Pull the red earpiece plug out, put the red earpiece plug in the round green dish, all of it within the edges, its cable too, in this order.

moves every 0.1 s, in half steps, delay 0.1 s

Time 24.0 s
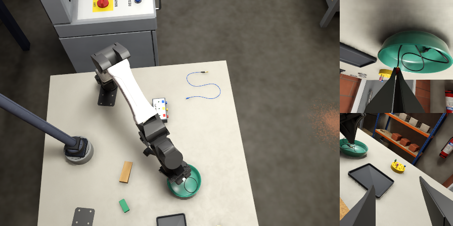C564 R477755249582519553554446436075 L505778316537578449581500559004

L504538500511502508500
L500528500
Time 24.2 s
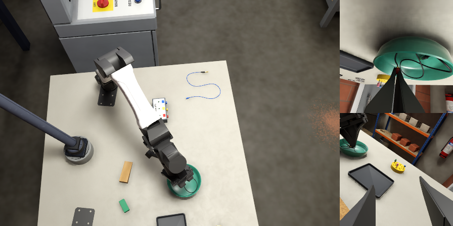C564 R477755249582519553554446436075 L506781316535580452581500559004

hold
hold
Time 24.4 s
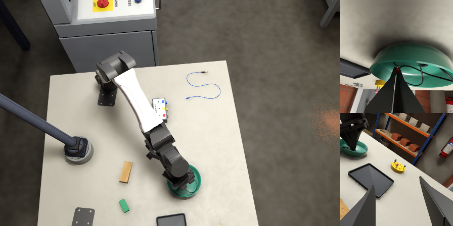C564 R477755249582519553554446436075 L506784316534582453581500559004

L500502500
L500502500501500502515
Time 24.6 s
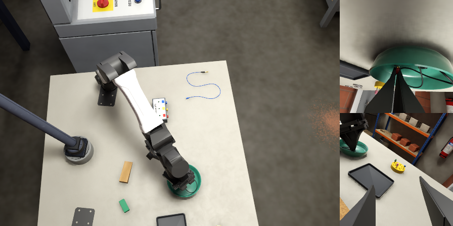C564 R477755249582519553554446436075 L506784316534582453581500559004

hold
hold
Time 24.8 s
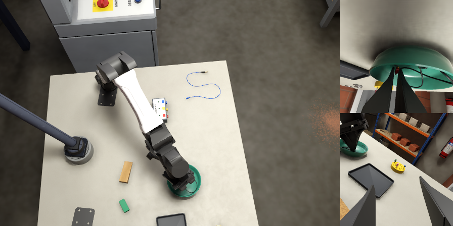C564 R477755249582519553554446436075 L506784316534582454581500559019

hold
L499498503
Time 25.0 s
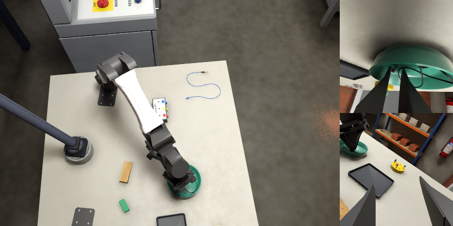C564 R477755249582519553554446436075 L506784316534582454581500559019

L493474508
L485446518500500500517
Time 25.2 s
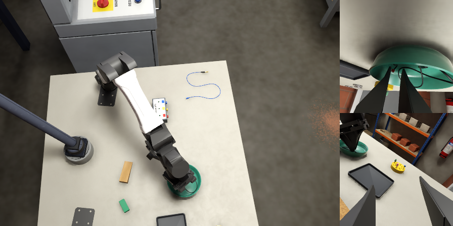C564 R477755249582519553554446436075 L506783316534582454581500559019

L476414527496500497500
L470396537493500495537
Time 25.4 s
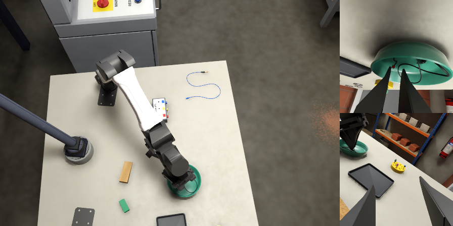C564 R477755249582519553554446436075 L504777318534582453581500559035

L469392543488500491500
L471400542485500490517
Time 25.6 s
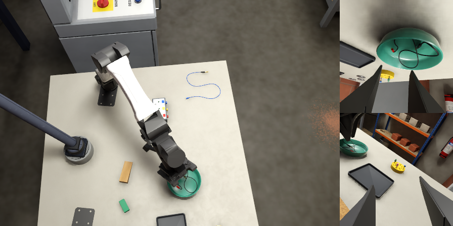C564 R477755249582519553554446436075 L502767321536579451581500559062

L476418534488500491500
L481440527491500492500
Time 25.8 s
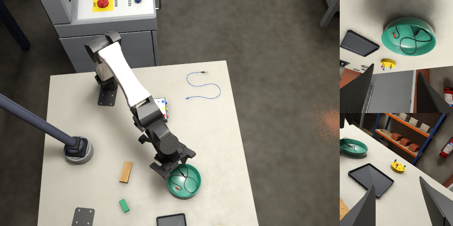C564 R477755249582519553554446436075 L499758325539575446581500559075

L486466517495500496500
hold
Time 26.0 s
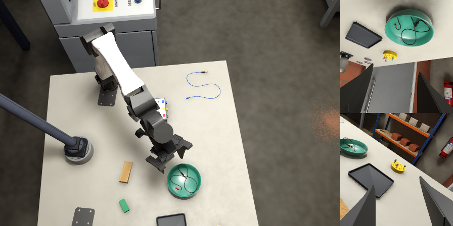C564 R477755249582519553554446436075 L498753327540572444581500559075

hold
hold
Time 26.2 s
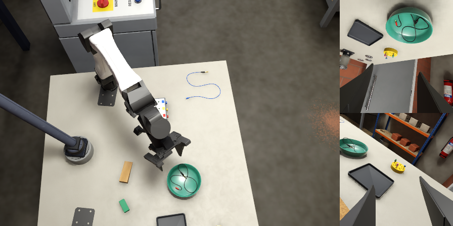C564 R477755249582519553554446436075 L497752327541572444581500559075

hold
hold
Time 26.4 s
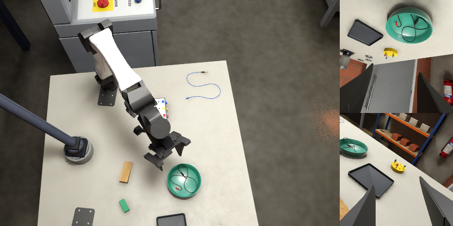C564 R477755249582519553554446436075 L498752327541572444581500559075

hold
hold
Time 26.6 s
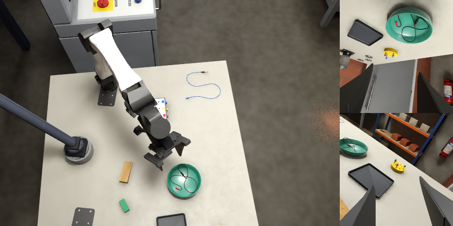C564 R477755249582519553554446436075 L498752327541572444581500559075

hold
hold
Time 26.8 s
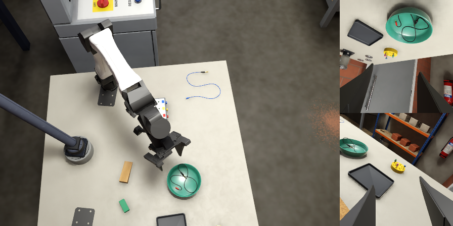C564 R477755249582519553554446436075 L498752327541572444581500559075

hold
hold
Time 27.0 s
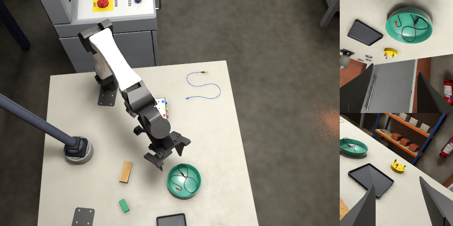C564 R477755249582519553554446436075 L497752327541572444581500559075

done
